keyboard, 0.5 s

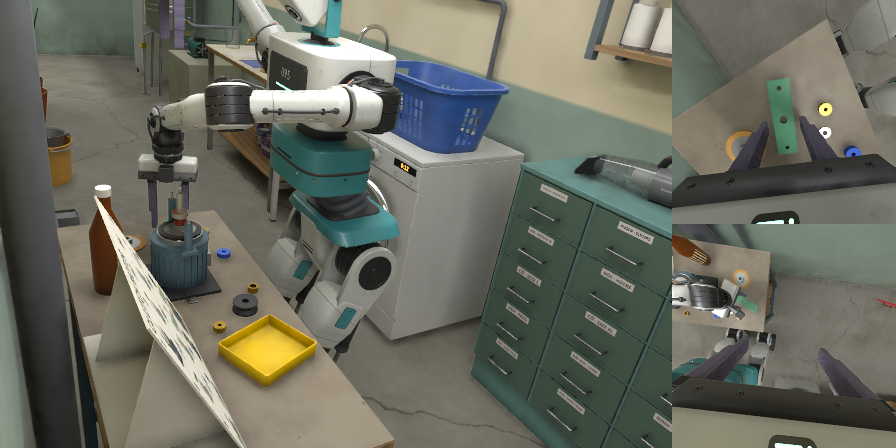R -390 227 1462, 0 100 0, -48 0 88, 128. L -339 624 1233, 0 100 0, 99 0 13, 57. Base. Camera 1432, 5 43 90, 99 -11 0

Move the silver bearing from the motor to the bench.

L> d20 r88 s52 q10 x9
